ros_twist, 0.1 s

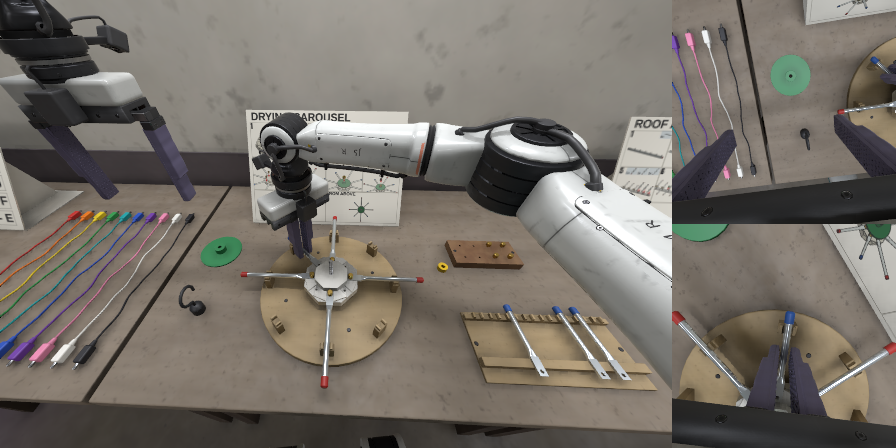R 496 44 830, 0 0 -100, 62 -78 0, 14. L 492 289 1008, 0 0 -100, -11 -99 0, 128. Base. Camera 152 -6 1227, 73 -6 -68, -8 -100 0

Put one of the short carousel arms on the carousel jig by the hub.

right_twist: {linear: {x: 0.000, y: 0.000, z: 0.000}, angular: {x: 0.00, y: 0.00, z: 0.00}}
right_gripper: {position: 0.019}
left_twist: {linear: {x: 0.000, y: 0.000, z: 0.000}, angular: {x: 0.00, y: 0.00, z: 0.00}}
left_gripper: {position: 0.128}
cmd_vel: {linear: {x: 0.000, y: 0.000}, angular: {z: 0.00}}
